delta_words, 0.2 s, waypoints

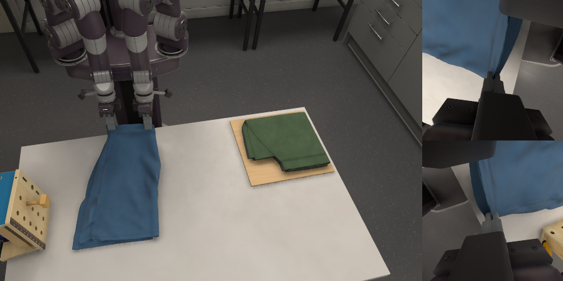R -332 1037 827, 2 97 -25, 10 -26 -96, 4. L -193 1041 838, 3 97 -24, -9 25 96, 4. Base. Camera 1139, 4 80 60, 100 -5 0

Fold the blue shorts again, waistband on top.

R right 0 tipaway 0 close 4 L up 1 tipaway 0 close 4 B500500500
